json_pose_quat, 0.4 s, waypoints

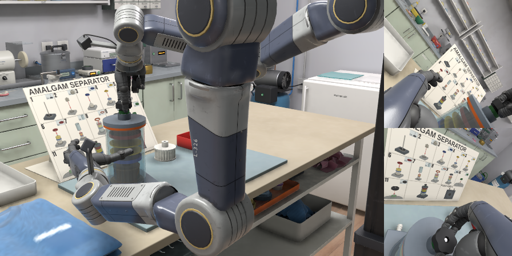R 602 -33 256, 0 0 -100, 79 -61 0, 34, tips 15 23 124, 24 73 126, 6 71 125, -10 40 60, -21 40 54. L 569 65 174, 34 -93 10, -94 -34 0, 96, tips 15 28 114, 21 -122 114, 4 -122 115, -13 -123 112, -28 -118 92. Base. Camera -280 663 515, 65 -70 -28, -73 -68 0
{"right": {"position": [0.602, -0.033, 0.256], "rotation": [0.002, 0.897, 0.442, 0.000], "gripper": 0.034, "thumb": [0.015, 0.023, 0.124], "index": [0.024, 0.073, 0.126], "middle": [0.006, 0.071, 0.125], "ring": [-0.010, 0.040, 0.060], "little": [-0.021, 0.040, 0.054]}, "left": {"position": [0.569, 0.065, 0.174], "rotation": [0.425, 0.549, -0.384, 0.609], "gripper": 0.096, "thumb": [0.015, 0.028, 0.114], "index": [0.021, -0.122, 0.114], "middle": [0.004, -0.122, 0.115], "ring": [-0.013, -0.123, 0.112], "little": [-0.028, -0.118, 0.092]}, "base": [0.000, 0.000, 0.000]}

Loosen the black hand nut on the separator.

{"right": {"position": [0.602, -0.034, 0.256], "rotation": [0.000, 0.688, 0.726, -0.002], "gripper": 0.019, "thumb": [0.016, 0.037, 0.121], "index": [0.023, 0.061, 0.123], "middle": [0.006, 0.063, 0.123], "ring": [-0.010, 0.041, 0.057], "little": [-0.021, 0.041, 0.052]}, "left": {"thumb": [0.015, 0.028, 0.113], "index": [0.021, -0.122, 0.113], "middle": [0.004, -0.123, 0.115], "little": [-0.028, -0.119, 0.090]}}
